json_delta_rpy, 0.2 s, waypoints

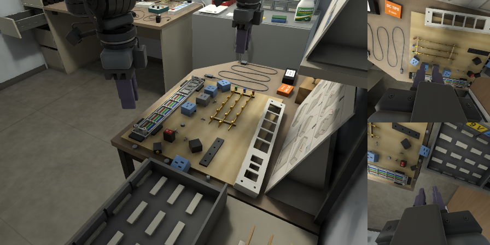R 301 -361 243, 0 0 -100, 50 -87 0, 21. L 402 62 225, 0 0 -100, 0 -100 0, 21. Base. Camera 633 -677 531, -41 66 -63, 86 51 -3

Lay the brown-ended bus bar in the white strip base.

{"right": {"position": {"x": 1.8, "y": -1.1, "z": 0.8}}, "left": {"position": {"x": 1.7, "y": -1.3, "z": 0.6}, "rotation": {"roll": -0.1, "pitch": 0.1, "yaw": 0.0}}, "base": {"forward": 28.5, "left": -27.5, "turn_left": -0.1}}
